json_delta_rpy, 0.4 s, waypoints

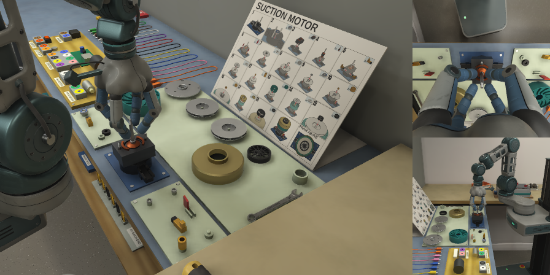R 374 -69 915, 0 0 -100, 83 55 0, 29, tips 0 -25 158, 25 0 157, 0 24 158, -25 0 157. Base. Camera 22 -642 1349, 58 57 -58, 71 -71 1

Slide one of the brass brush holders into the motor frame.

{"arm": {"position": {"x": -0.3, "y": -0.1, "z": 36.1}, "rotation": {"roll": 0.0, "pitch": -0.1, "yaw": -0.4}, "thumb": {"thumb_x": 0.0, "thumb_y": -0.7, "thumb_z": -0.9}, "index": {"index_x": -0.4, "index_y": 0.0, "index_z": 0.0}, "middle": {"middle_x": 0.0, "middle_y": 0.5, "middle_z": 0.2}, "ring": {"ring_x": 1.0, "ring_y": 0.0, "ring_z": 0.0}}}
